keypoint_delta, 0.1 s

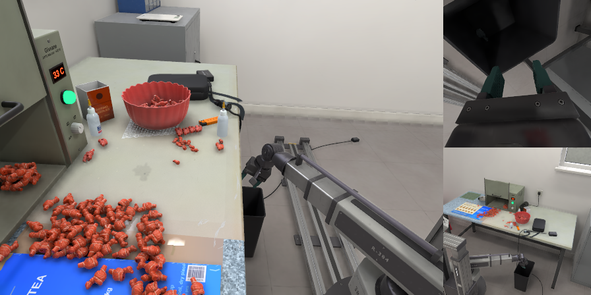R 150 740 891, -39 91 17, -89 -41 17, 55. Camera 1148, 3 55 84, 100 -5 0

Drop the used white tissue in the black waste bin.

R500500500513506497486494502
